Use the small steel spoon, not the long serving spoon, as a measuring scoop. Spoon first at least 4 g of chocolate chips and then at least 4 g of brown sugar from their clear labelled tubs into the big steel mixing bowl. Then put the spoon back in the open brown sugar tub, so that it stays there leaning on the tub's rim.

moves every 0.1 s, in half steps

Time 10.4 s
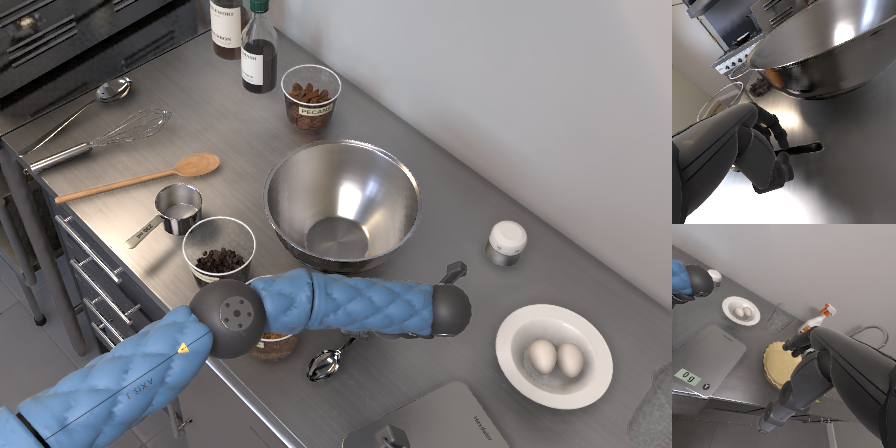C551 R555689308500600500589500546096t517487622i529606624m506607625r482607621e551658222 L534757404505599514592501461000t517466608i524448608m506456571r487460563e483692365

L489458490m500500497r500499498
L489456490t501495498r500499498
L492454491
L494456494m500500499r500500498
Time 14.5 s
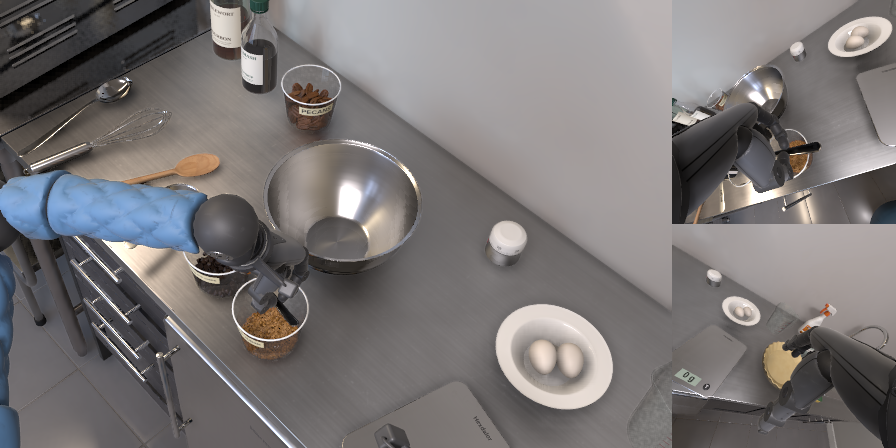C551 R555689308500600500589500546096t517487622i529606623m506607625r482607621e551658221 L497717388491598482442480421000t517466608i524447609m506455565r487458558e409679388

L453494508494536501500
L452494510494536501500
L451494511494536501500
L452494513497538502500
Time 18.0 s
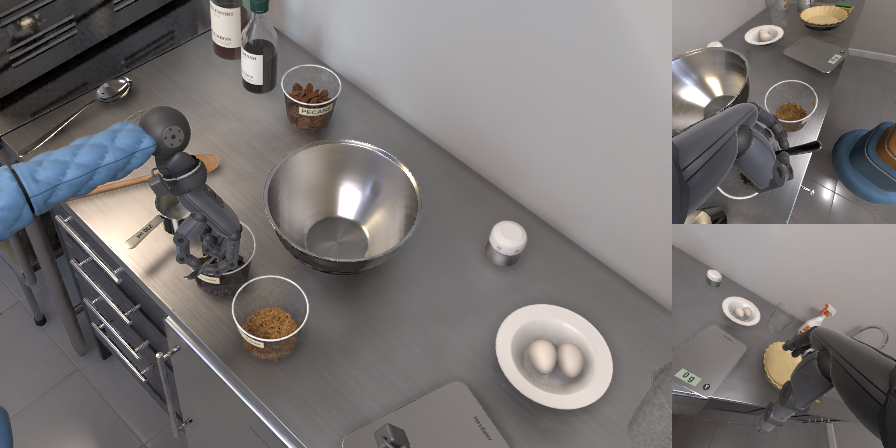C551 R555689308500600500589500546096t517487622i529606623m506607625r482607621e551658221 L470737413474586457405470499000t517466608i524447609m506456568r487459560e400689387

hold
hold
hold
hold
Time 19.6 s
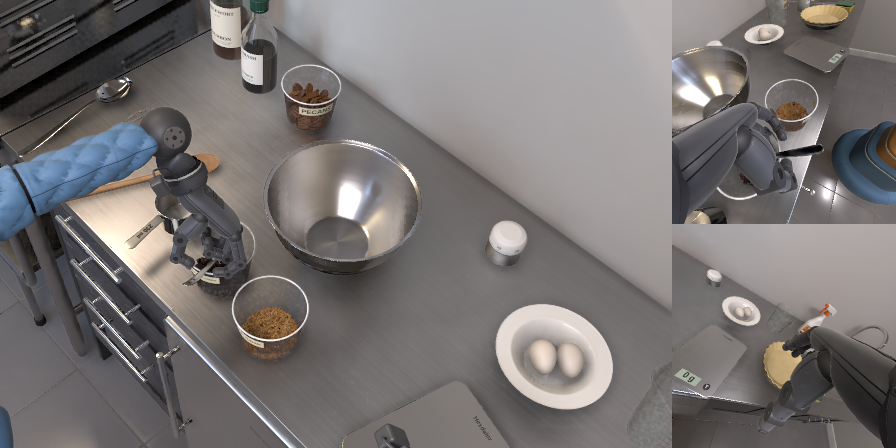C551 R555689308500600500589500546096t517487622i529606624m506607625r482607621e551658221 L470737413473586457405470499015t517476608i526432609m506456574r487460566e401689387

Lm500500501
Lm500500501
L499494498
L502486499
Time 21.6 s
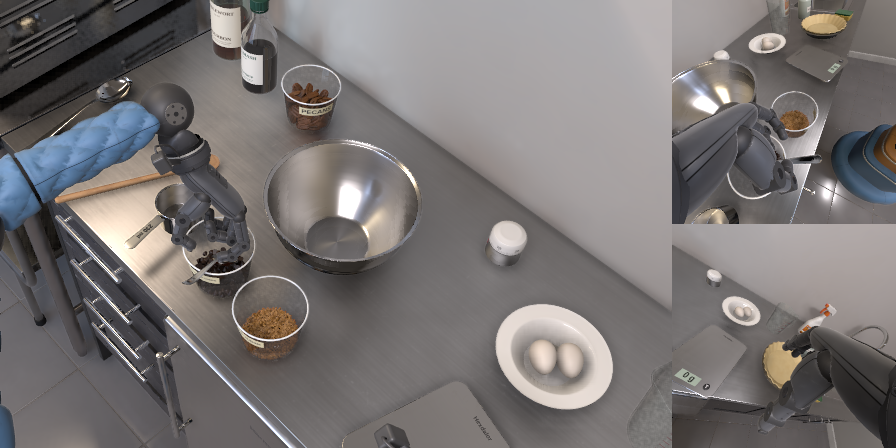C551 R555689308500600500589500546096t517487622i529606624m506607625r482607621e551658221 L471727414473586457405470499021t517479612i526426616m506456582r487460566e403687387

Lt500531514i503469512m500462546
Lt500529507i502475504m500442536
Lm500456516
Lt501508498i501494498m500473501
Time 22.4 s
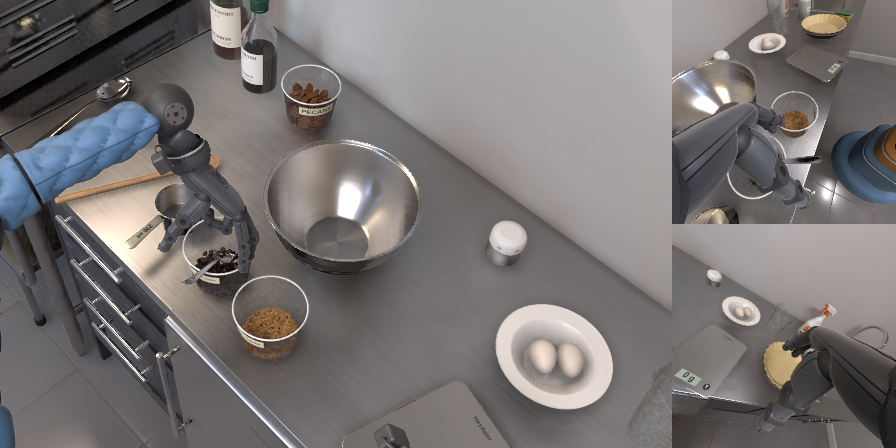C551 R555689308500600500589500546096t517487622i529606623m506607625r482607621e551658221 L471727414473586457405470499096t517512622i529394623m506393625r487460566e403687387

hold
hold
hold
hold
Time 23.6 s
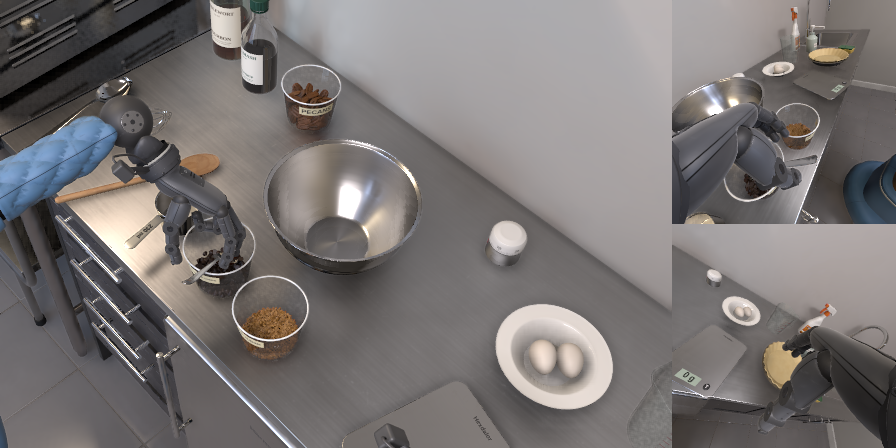C551 R555689308500600500589500546096t517487622i529606624m506607625r482607621e551658221 L469728413500588452400496491050t517485624i527421625m506416625r487460566e392694384

L487502494496492474500t500490500i499512500m500512500
L489500493495492473500t500491500i499512500m500512500
L490500495495490473500t500493500i500505500m500512500
L490502495495490473500t500497500i500504500m500505500e471534480
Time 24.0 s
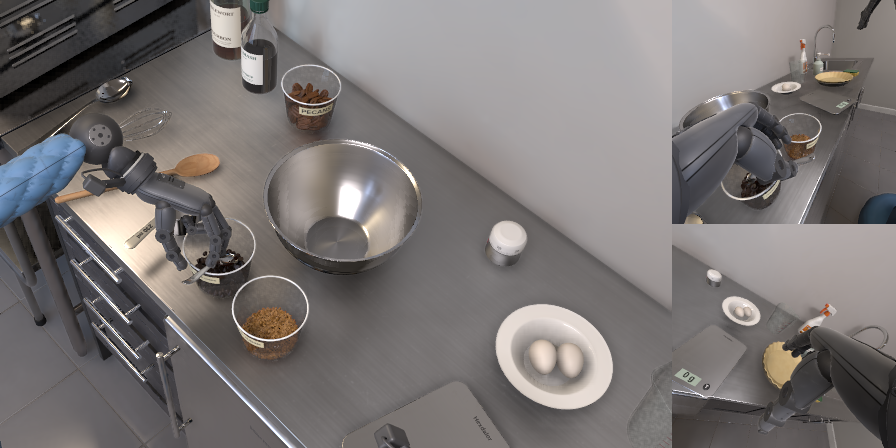C551 R555689308500600500589500546096t517487622i529606624m506607625r482607621e551658221 L468729412521584450402515484026t517474624i525432625m506431625r487460566e384699379

L489502493496492474500
L489500493496492474500t500495498i500505499m500502499
L489502493496492474500t500498500i500501500m500503500
L489502493495492473500t500495499i500503499m500503499
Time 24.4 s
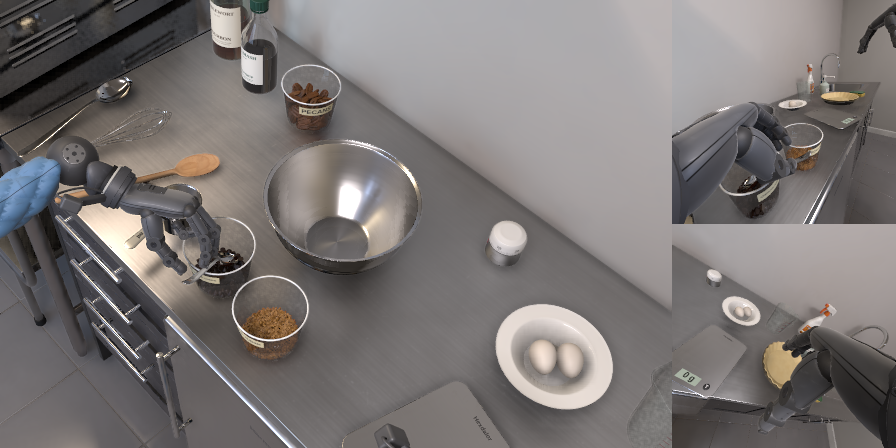C551 R555689308500600500589500546096t517487622i529606624m506607625r482607621e551658221 L466730411541576449409534478021t517471623i525435624m506434624r487460566e378707374

L489502493495492473500t501491498i500504499m500504499r500500497
L490502495496490474500t500501500i500499500m500500501r500500501
L490502495496490474500m500499501r500500501
L489502493497492472500
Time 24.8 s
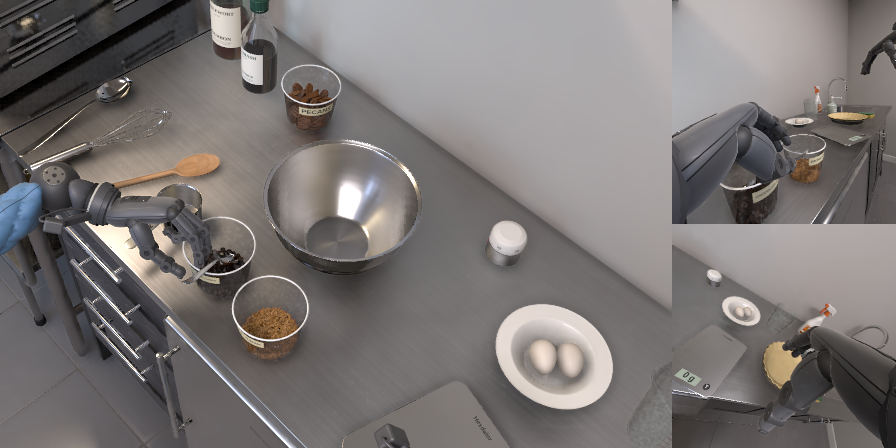C551 R555689308500600500589500546096t517487622i529606624m506607625r482607621e551658221 L465730411559564450419551470019t517471623i525435624m506434625r487460567e373715369

L489502493497492472500e498556473
L490502492496492474500e504564472
L490504492496492474500e507562473
L490504492495492473500
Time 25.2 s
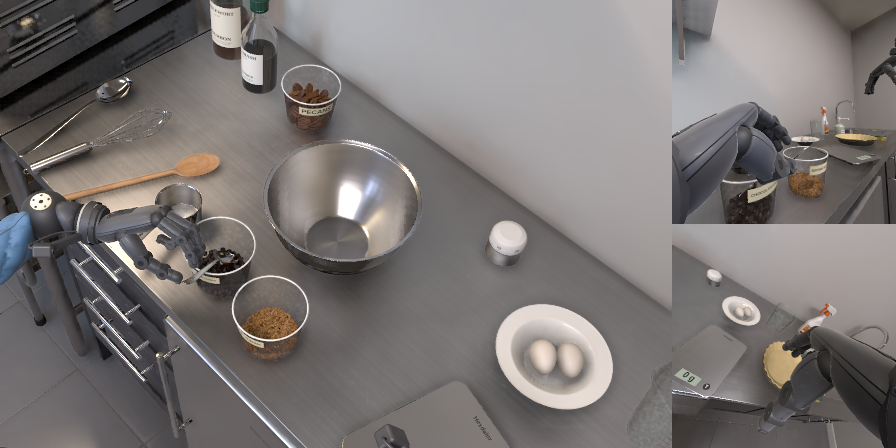C551 R555689308500600500589500546096t517487622i529606624m506607625r482607621e551658221 L463731410574549453433565464021t517472623i525434624m506434625r487460567e373728362

L490504492495492473500
L491502494496492474500
L491504494496492474500
L490504492496492474500
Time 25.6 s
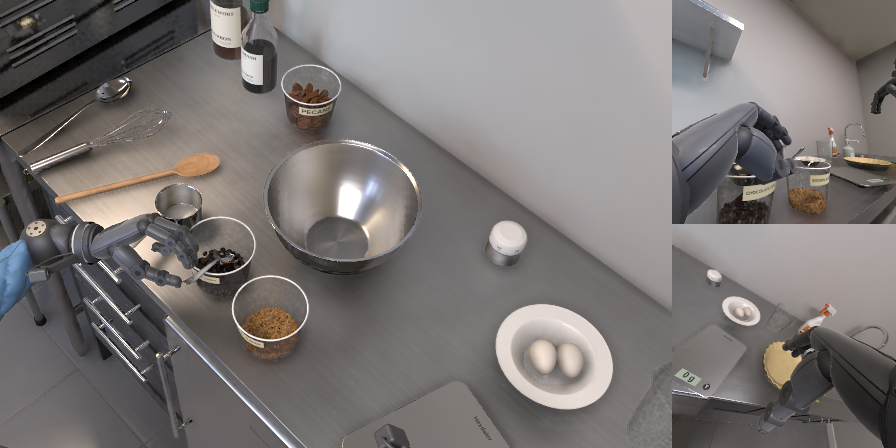C551 R555689308500600500589500546096t517487622i529606624m506607625r482607621e551658221 L462732409583534456448575459021t517472623i525434624m506434625r487460567e375738356

L489504493495492473500
L491504494495492473500
L491504494496490474500
L493502493496492474500
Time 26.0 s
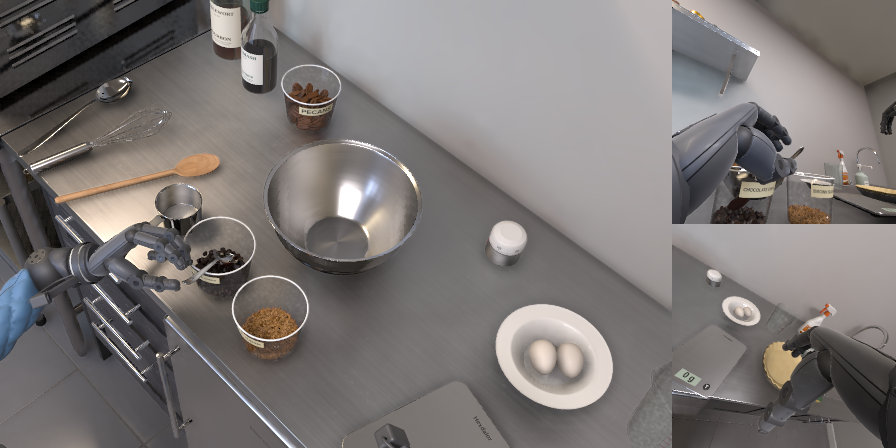C551 R555689308500600500589500546096t517487622i529606624m506607625r482607621e551658221 L460733408592512462470583452021t517472623i525434624m506434625r487460567e380749349

L493502493497492476500e521528480
L494502494497494480500
L494502494497494483500
L497500495498496489500
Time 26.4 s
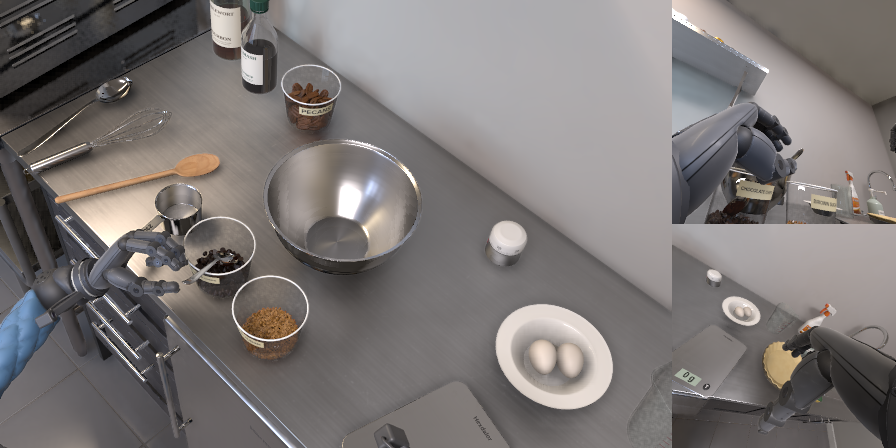C551 R555689308500600500589500546096t517487622i529606624m506607625r482607621e551658222 L459733408594498466483585450021t517472623i525434624m506434625r487460567e384754344

hold
hold
hold
hold
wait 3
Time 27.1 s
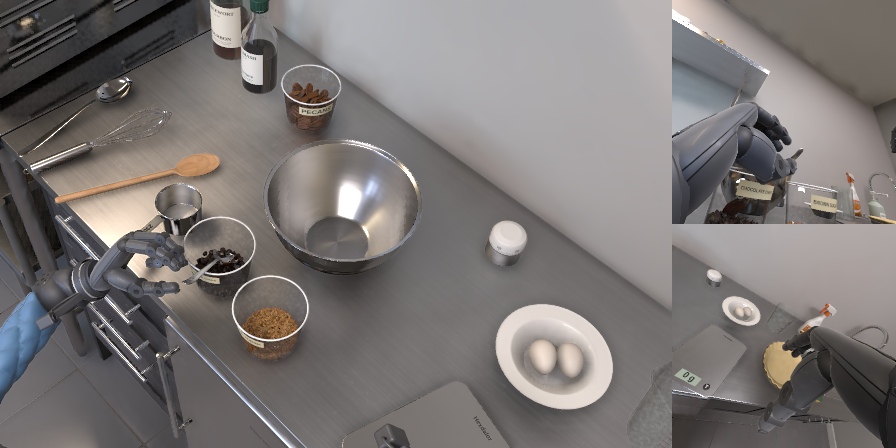C551 R555689308500600500589500546096t517487622i529606624m506607625r482607621e551658222 L459733408594497467485585449021t517472623i525434624m506434625r487460567e384755344

hold
hold
hold
L495496499501500502500
L489492502502498503500
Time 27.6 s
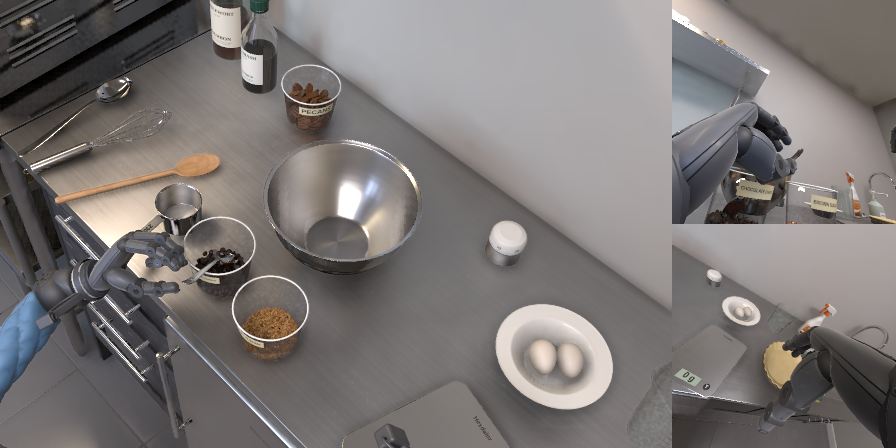C551 R555689308500600500589500546096t517487622i529606624m506607625r482607621e551658222 L459733408594498467484585450021t517472623i525434624m506434625r487460567e384755344

L484490505503498505500
L479486508505496504500
L474482511506496506500
L470480512506496510500
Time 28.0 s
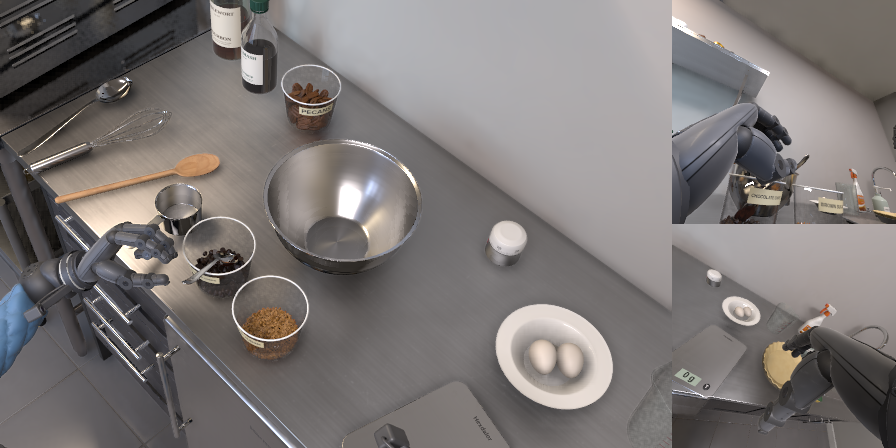C551 R555689308500600500589500546096t517487622i529606624m506607625r482607621e551658222 L455731410595502469482586452021t517472623i525434624m506434625r487460567e381752345

L465476512507494512500
L463468516510494513500e469466510
L461464517510494513500e466460514
L461458517511494514500e468458513
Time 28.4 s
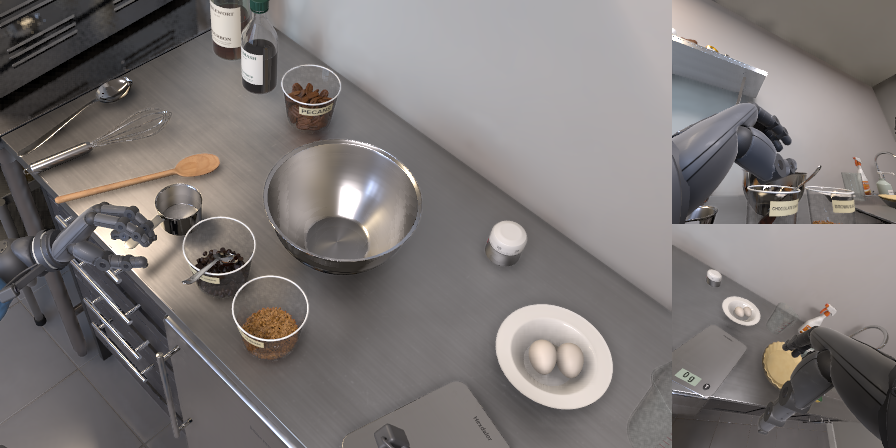C551 R555689308500600500589500546096t517487622i529606624m506607625r482607621e551658221 L447726414596514474476587456021t517472623i525434624m506434625r487460567e374745347

L463452516512494516500e469456514
L467444515513494518500e470450516
L472440515515494517500e471446518
L477434512518496517500e473442521
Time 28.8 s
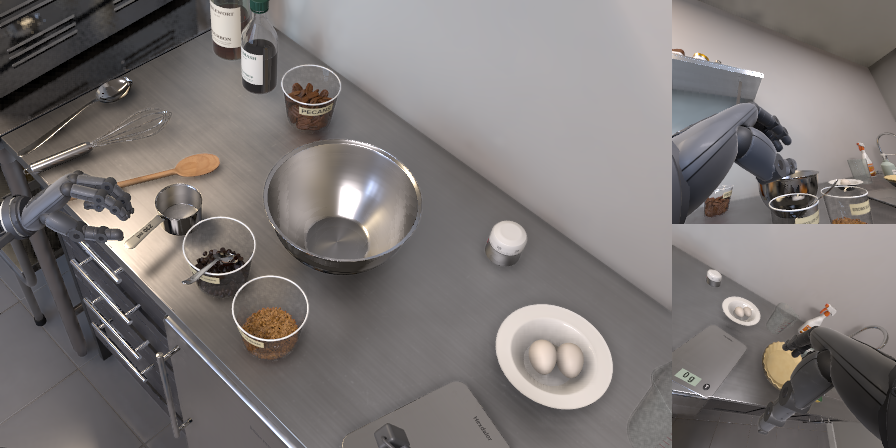C551 R555689308500600500589500546096t517487622i529606624m506607625r482607621e551658221 L440717418594527480467587463021t517472623i525434624m506434625r487460567e367734350

L485428509518498517500e477438524
L493422507518500517500e482434525
L502420503519500519500e487430529
L513420499519502519500e494430532
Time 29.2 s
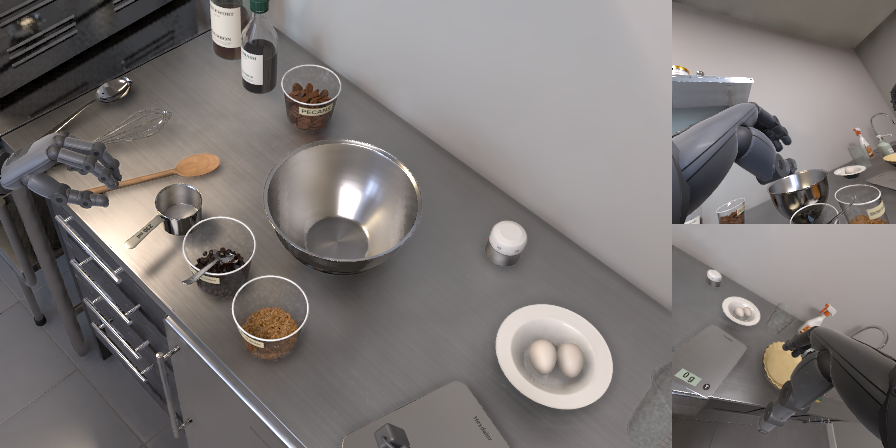C551 R555689308500600500589500546096t517487622i529606624m506607625r482607621e551658221 L437702421590542485456586474021t517472623i525434624m506434625r487460567e363720355

L527418495518504517500e501434532
L539420490519506516500e506430534
L548424487518508515500e513430537
L558428481516512514500e522438540
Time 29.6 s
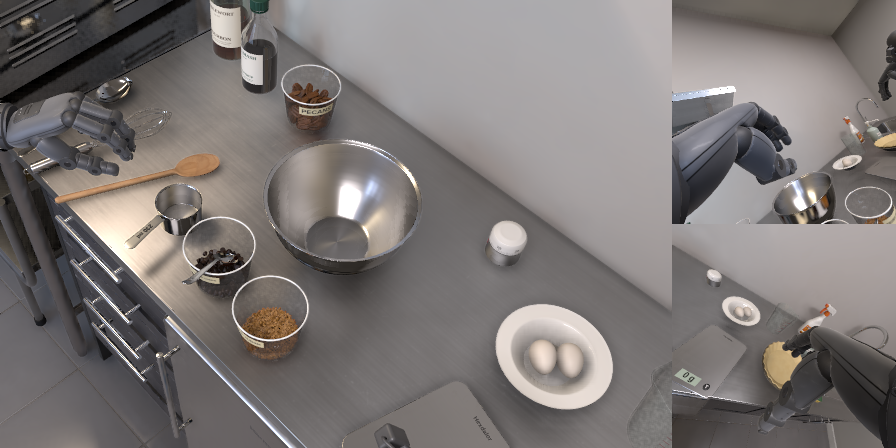C551 R555689308500600500589500546096t517487622i529606624m506607625r482607621e551658221 L444685421582556489443581488021t517472623i525434624m506434625r487460567e364704362

Re499500503 L569434474516514514500e531444540
L575440469516514511500e536446539
L580450465512516509500e544454541
L584456461510518508500e547458539
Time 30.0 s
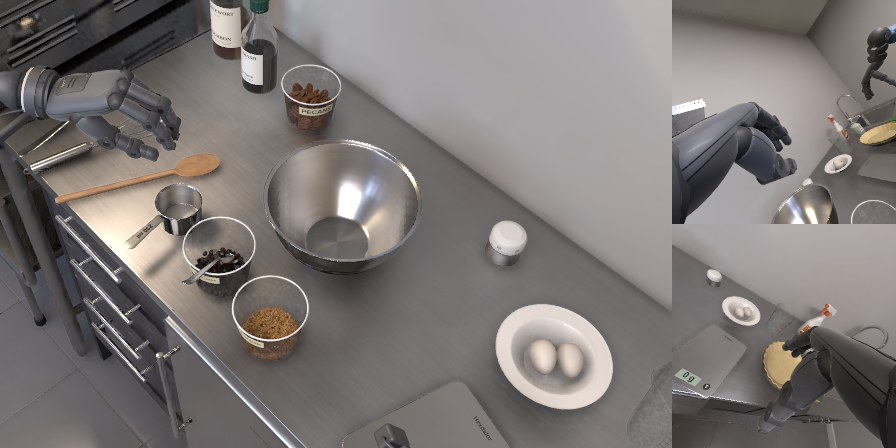C551 R555689308500600500589500546096t517487622i529606623m506607625r482607621e551658221 L461671414574566487434575505021t517472623i525434624m506434625r487460567e371692371

L586466457509518506500e552470539
L587474454505520501500e555482537
L583482452503520501500e563490539
L578488452498520501500e563502534
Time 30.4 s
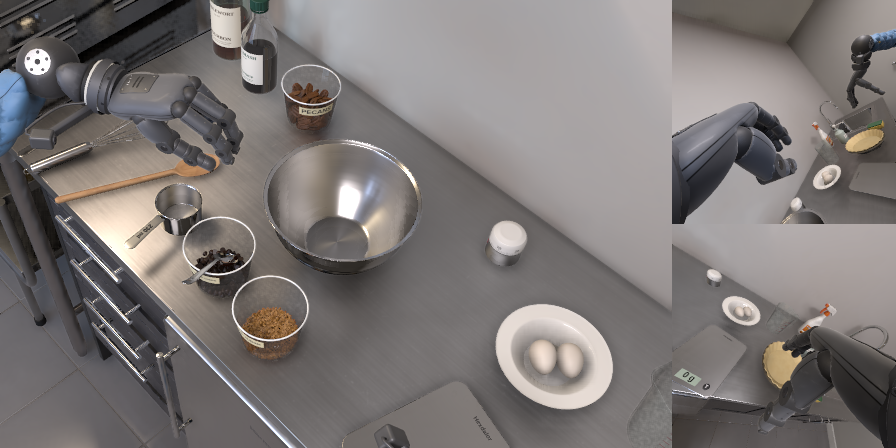C551 R555689308500600500589500546096t517487622i529606624m506607625r482607621e551658221 L481666405569570479433572519021t517472623i525434624m506434625r487460567e383688379

L573494451496520498500e561510531
L565498453492518495500e556514527
Re501502502 L558504457490516495500e555526525
Re499500503 L550508463489516493500e555536520
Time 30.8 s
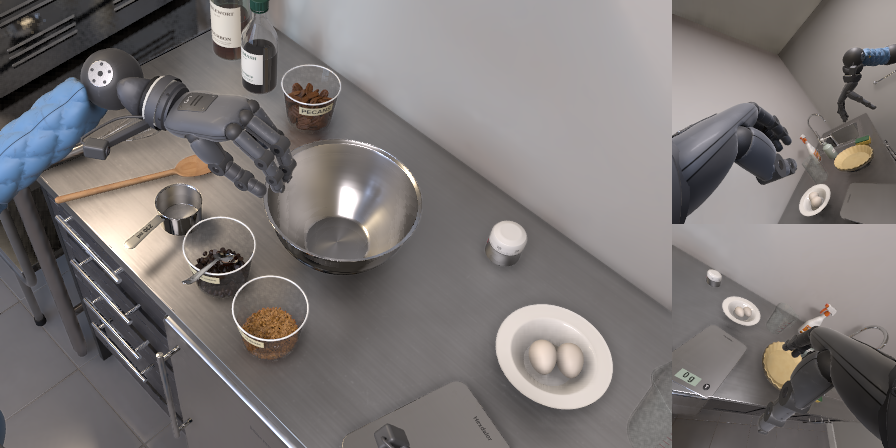C551 R555689308500600500589500546096t517487622i529606624m506607625r482607621e551658221 L496666395566567466438574524021t517472623i525434624m506434625r487460567e395691385

L542514469487514494500e549546515
L534512475484510493500e544550511
L525516480481508493500e539556507
L519520489479506492500e534560502
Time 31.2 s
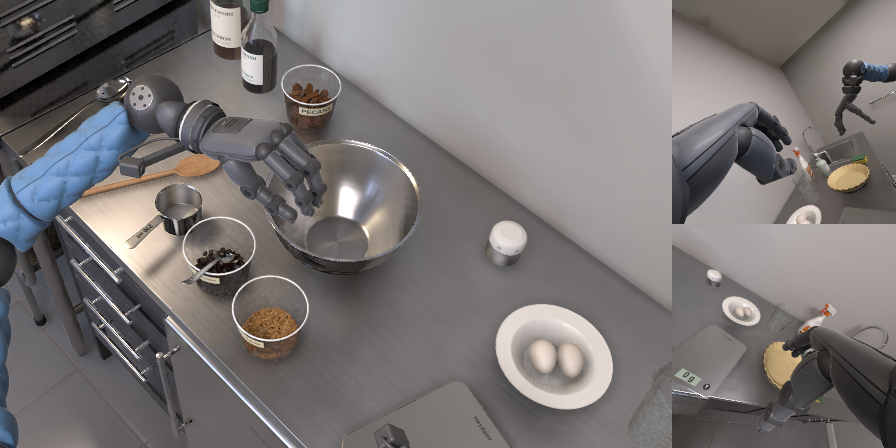C551 R555689308500600500589500546096t517487622i529606623m506607625r482607621e551658221 L504670390566558453443580520021t517472623i525434624m506434625r487460567e404701388

L511522495478504490500e527560498
L504522502478502490500e524564493
L496524509479500492500e519564489
L491528515478498495500e511562484
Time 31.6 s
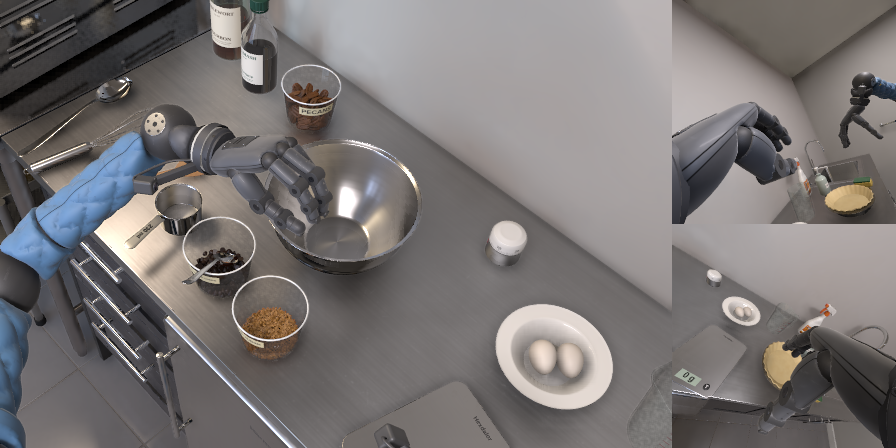C551 R555689308500600500589500546096t517487622i529606624m506607625r482607621e551658221 L506674390568546443449586508021t517472623i525434624m506434625r487460567e408715386

L485530518478494495500e505558481
L480530521480492494500e498556478
L475532525480492494500e495552477
L472534527481492495500e493548476
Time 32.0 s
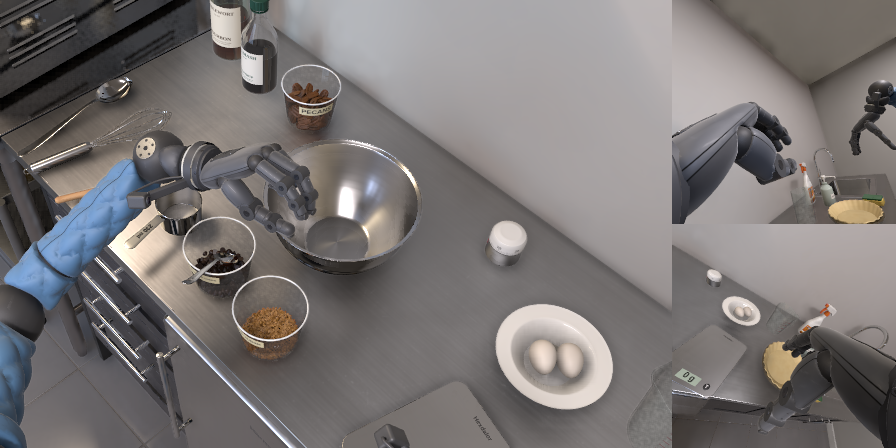C551 R555689308500600500589500546096t517487622i529606624m506607625r482607621e551658221 L502682396574531440454588489021t517472623i525434624m506434625r487460567e408727381

L469534526482490497500e490544476
L469534526484490496500
L466532525484490496500
L465530524485490498500
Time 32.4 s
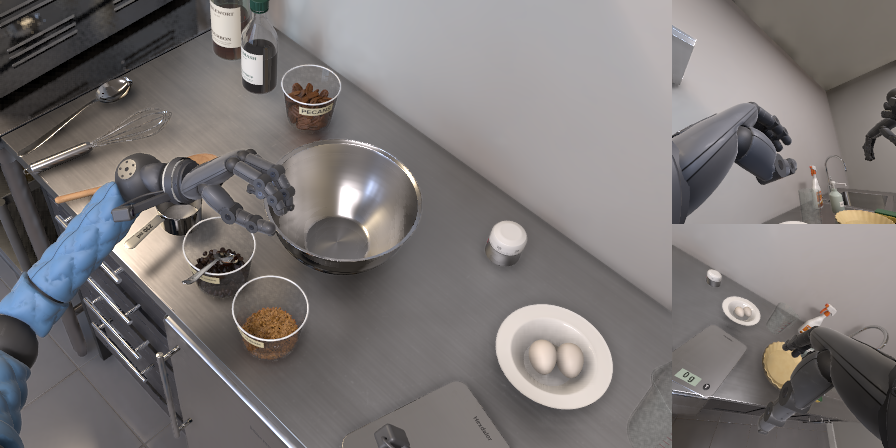C551 R555689308500600500589500546096t517487622i529606624m506607625r482607621e551658221 L495690403579521443458587474021t517472623i525434624m506434625r487460567e404737375

L466528521487490498500
L468526520490490499500
L468524517491490501500
L472520515491490501500
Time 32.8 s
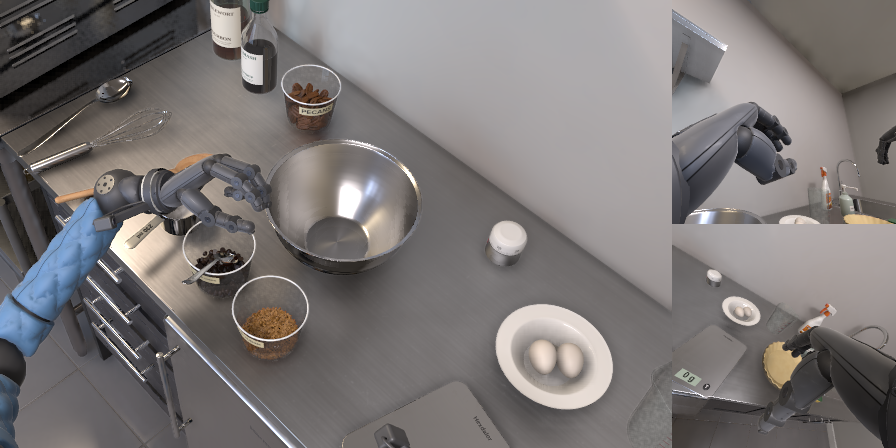C551 R555689308500600500589500546096t517487622i529606623m506607625r482607621e551658221 L488696408584515447461584463021t517472623i525434624m506434625r487460567e400742370

L476516510493492500500
L479512508495494499500
L483510506496496500500
L488506503
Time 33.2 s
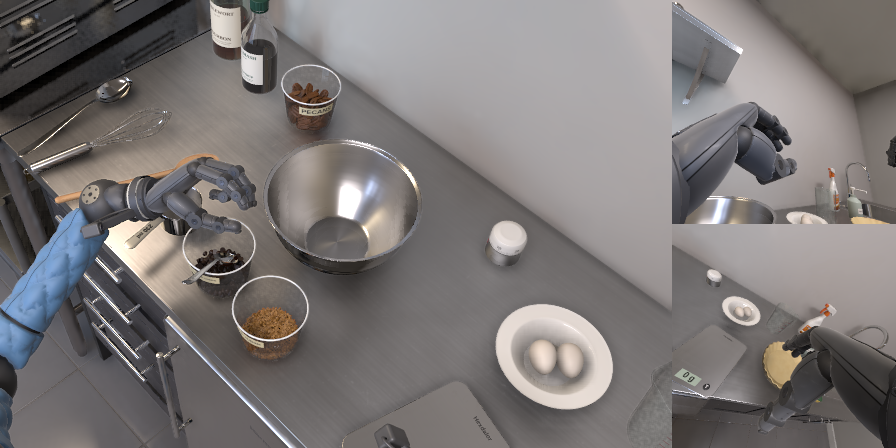C551 R555689308500600500589500546096t517487622i529606623m506607625r482607621e551658221 L483700411586513451463582456021t517472623i525434624m506434625r487460567e398745366

L493502500
hold
hold
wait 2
L500496496500498500500
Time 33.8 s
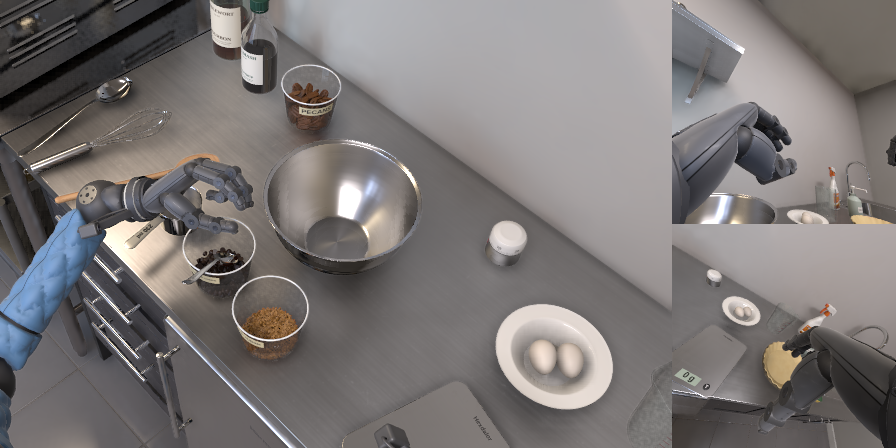C551 R555689308500600500589500546096t517487622i529606623m506607625r482607621e551658221 L483700412586513451463582456021t517472623i525434624m506434625r487460567e398745366

hold
hold
hold
hold
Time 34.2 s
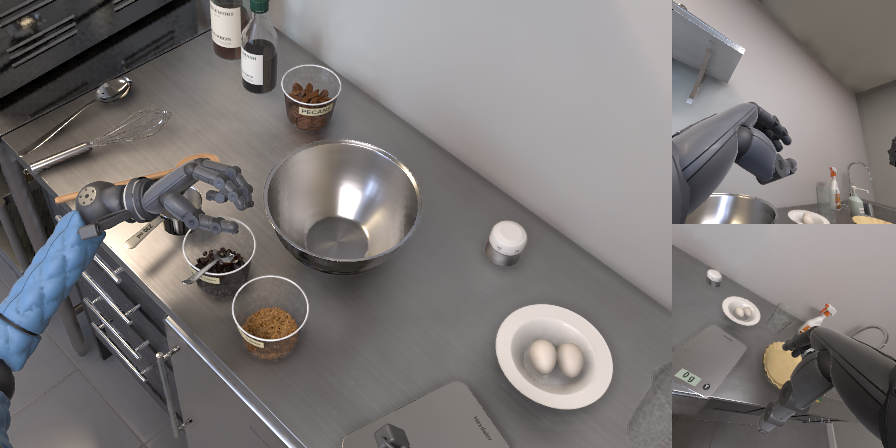C551 R555689308500600500589500546096t517487622i529606623m506607625r482607621e551658221 L483700412587513452463582456021t517472623i525434624m506434625r487460567e397745366

hold
hold
hold
L484510496499498498500e511518487
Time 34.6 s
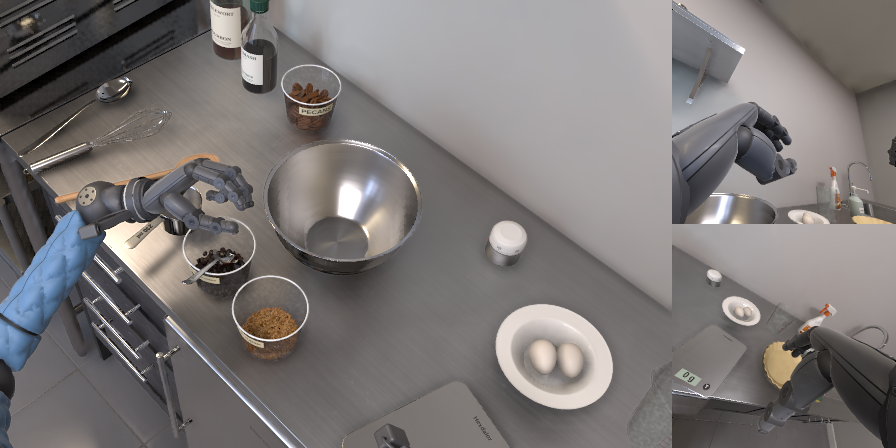C551 R555689308500600500589500546096t517487622i529606623m506607625r482607621e551658221 L482701412587513452463582456021t517472623i525434624m506434625r487460567e397745366

L469528495499496494500e516536472
L457542496498494492500e507540461
L449550494498494492500
L444554492498494492500
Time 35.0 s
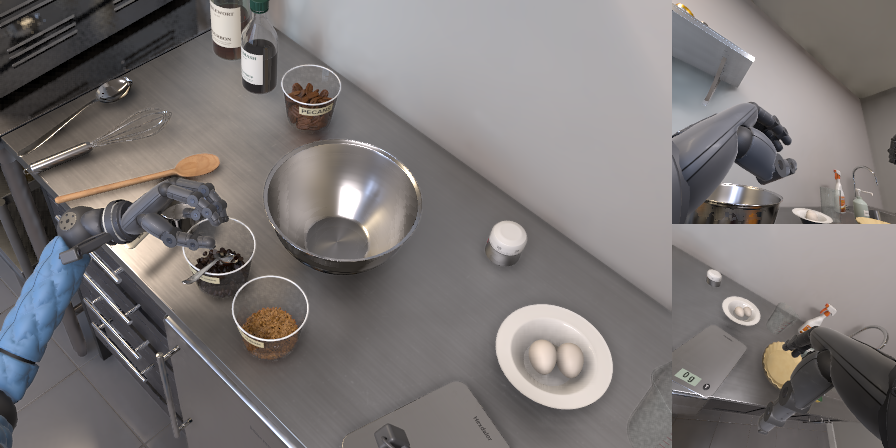C551 R555689308500600500589500546096t517487622i529606624m506607625r482607621e551658221 L474709411589508455469583453021t517472623i525434624m506434625r487460567e398753357

L442558493498492492500
L442558493499492491500
L446556493499492491500
L454554493498494492500
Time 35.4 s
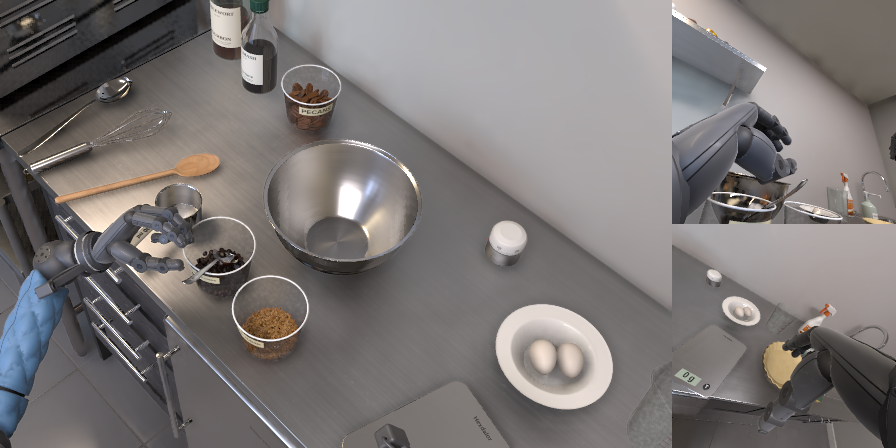C551 R555689308500600500589500546096t517487622i529606623m506607625r482607621e551658221 L461724410593500462479584450021t517472623i525434624m506434625r487460567e398760347

L462548491499494494500
L482538490500496496500e521520478
L504528488e528518485
L519516486499500498500e522512489
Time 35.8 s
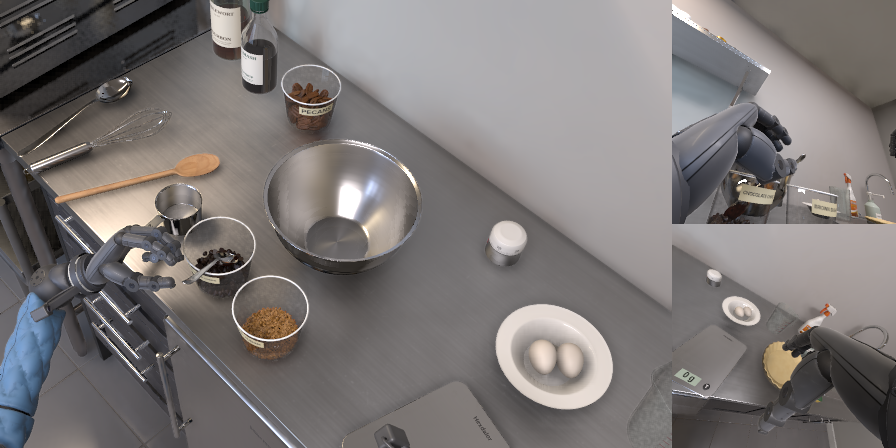C551 R555689308500600500589500546096t517487622i529606623m506607625r482607621e551658221 L458733409593497464483584448021t517472623i525434624m506434625r487460567e401764341

L524510485
L523504488
L522500489
L517498490
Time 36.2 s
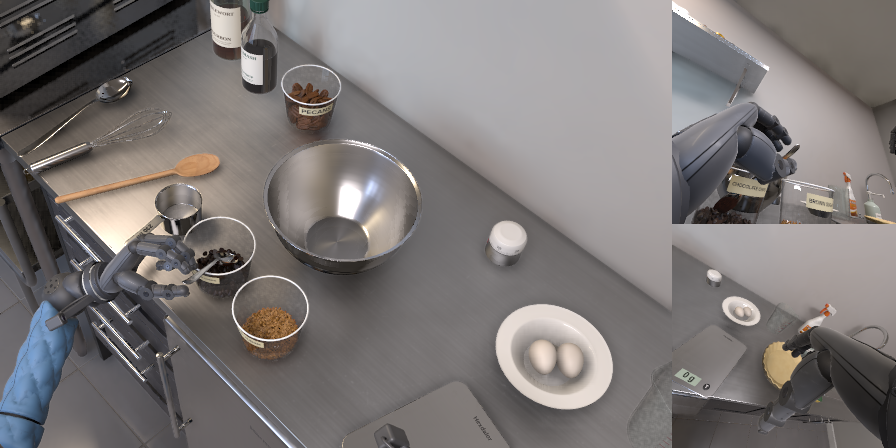C551 R555689308500600500589500546096t517487622i529606623m506607625r482607621e551658221 L464734407593497464483584448021t517472623i525434624m506434625r487460567e404766339

L512496493
hold
hold
hold
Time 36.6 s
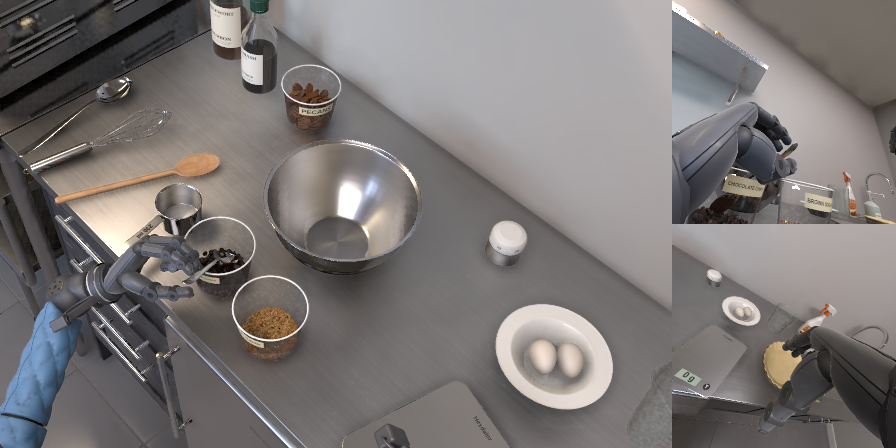C551 R555689308500600500589500546096t517487622i529606623m506607625r482607621e551658221 L465734406593497464483584448021t517472623i525434624m506434625r487460567e404766339

hold
hold
hold
hold
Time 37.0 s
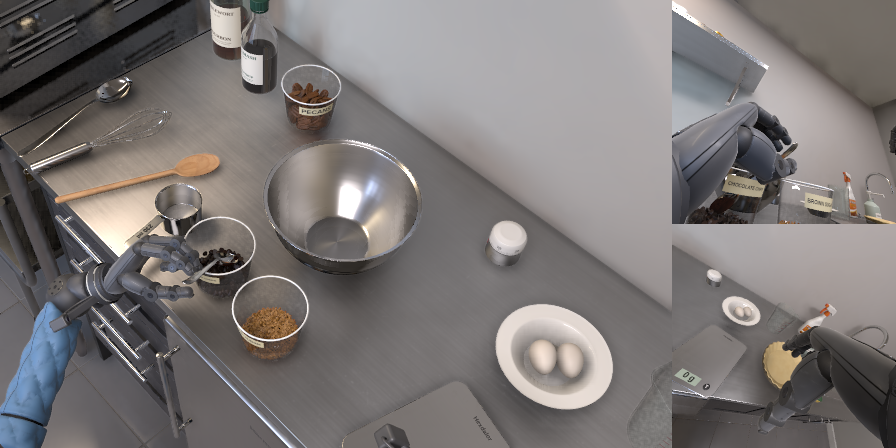C551 R555689308500600500589500546096t517487622i529606623m506607625r482607621e551658221 L465734406593497464483584448021t517472623i525434624m506434625r487460567e404766339

hold
L500496496
hold
hold
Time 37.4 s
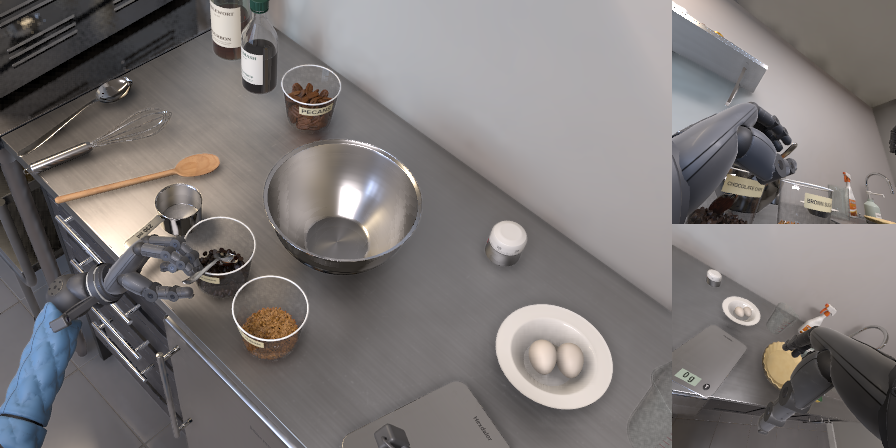C551 R555689308500600500589500546096t517487622i529606623m506607625r482607621e551658221 L465734406593497464483584448021t517472623i525434624m506434625r487460567e404766339

hold
hold
hold
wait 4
Lt500496500i500504500m500505500
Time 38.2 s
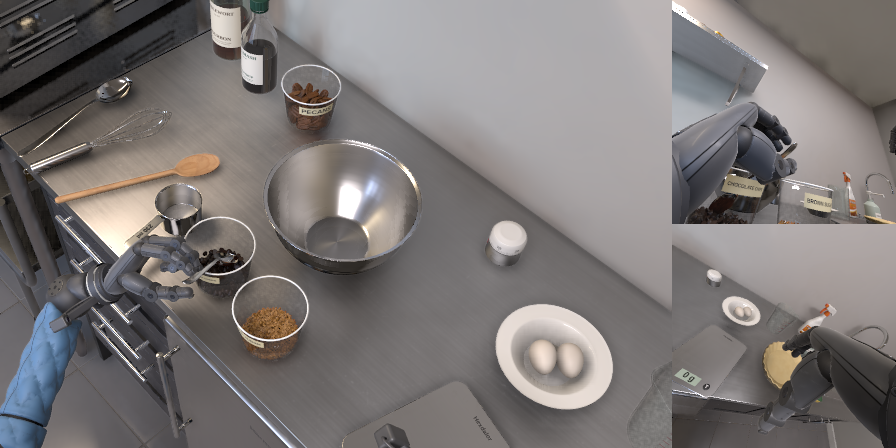C551 R555689308500600500589500546096t517487622i529606624m506607625r482607621e551658221 L465734406593497464483584448021t517472623i525434624m506434625r487460567e404766339

hold
Lt500496500i500504500m500505500
Lt500496500i500504500m500506500
Li500504500m500505500
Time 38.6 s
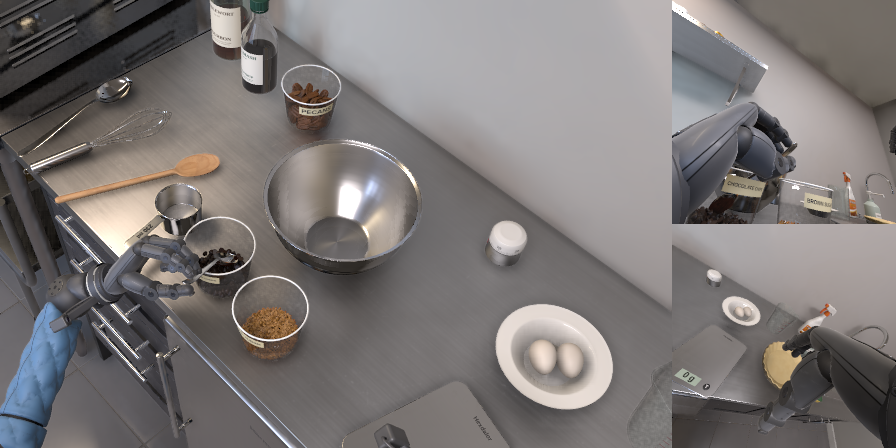C551 R555689308500600500589500546096t517487622i529606624m506607625r482607621e551658221 L465734406593497464483584448012t517467623i525439625m506440625r487460567e404766339

Lt500497500i500505500m500506500
Lt500496500i500505500m500506500
Li500505500m500506500
Lt500496500i500505500m500501499
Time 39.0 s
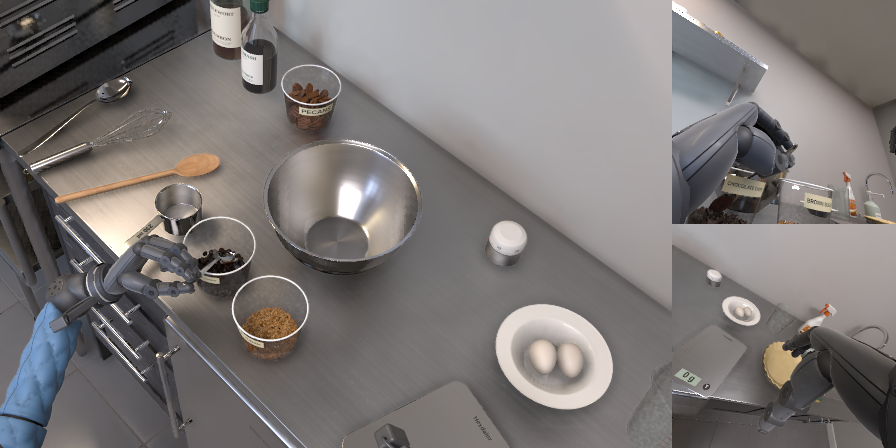C551 R555689308500600500589500546096t517487622i529606624m506607625r482607621e551658221 L465734406593497464483584448003t517464623i524444625m506446625r487460567e404766339

Lt500499500m500502499
Lt501486495i500506497m500508496r500500499
Lt503473487i499513493m500515492r500500497
Lt505463479i499518490m500519488
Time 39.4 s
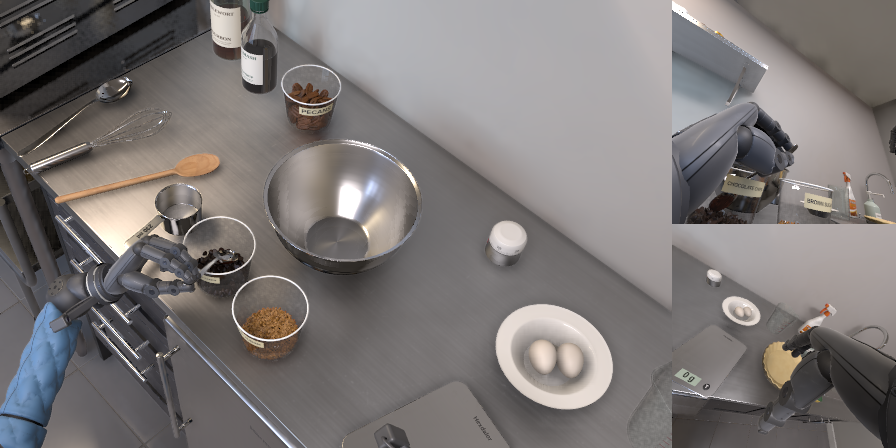C551 R555689308500600500589500546096t517487622i529606623m506607625r482607621e551658221 L465734406593497464483584448000t517461623i524446624m506448625r487460566e404766339

Lt505465480r500500497
Lt506467481m500519488r500500497
Lt506467482r500500497
Lr500500497
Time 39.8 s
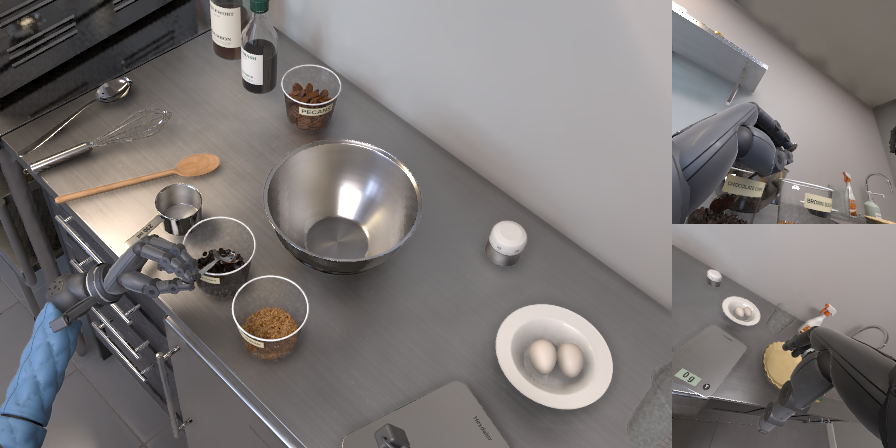C551 R555689308500600500589500546096t517487622i529606623m506607625r482607621e551658221 L465734406593497464483584448000t517460622i524446624m506448624r487459562e404766339

hold
Lr500500497
hold
hold
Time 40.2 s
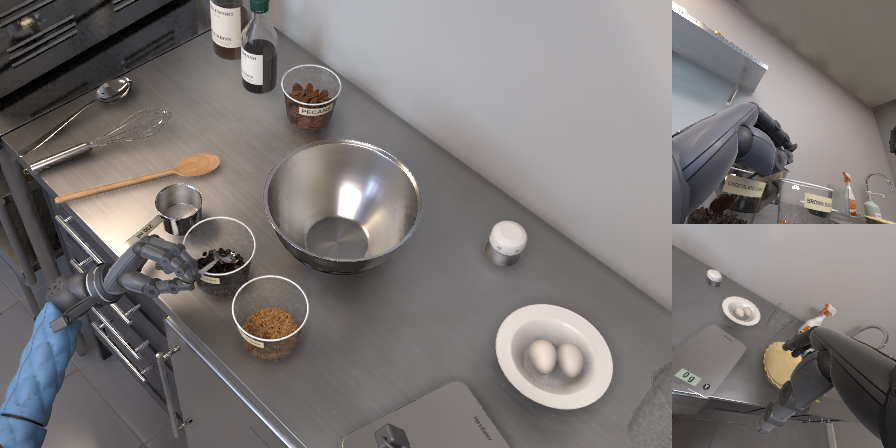C551 R555689308500600500589500546096t517487622i529606624m506607625r482607621e551658221 L465734406593497464483584448000t517460622i524446624m506448624r487459559e404766339

Lr500499498
L500490496498498501500
L501478495493494500500
L503466493487490501500r500498499
